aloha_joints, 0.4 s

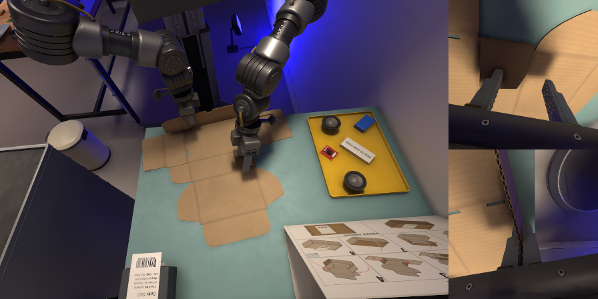R joints 95 11 -122 112 -60 -8 103, 434 -107 894, 3 1 -100, -100 9 -3, 3. L joints 83 3 -106 63 -54 -5 53, 649 12 893, 25 -21 -94, 96 -8 27, 58. Torso joints 799. Base. Camera 944 -91 1522, -49 8 -87, 31 95 -9
[1.455, 0.061, -1.847, 1.096, -0.950, -0.088, 0.933, 0.53, 1.654, 0.193, -2.123, 1.952, -1.039, -0.140, 1.797, 0.02, 0.799, 0.000, 0.000, 0.000]

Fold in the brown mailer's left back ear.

[1.450, 0.012, -1.864, 1.058, -0.984, -0.112, 0.953, 0.53, 1.653, 0.189, -2.125, 1.942, -1.040, -0.133, 1.787, 0.00, 0.799, 0.000, 0.000, 0.000]
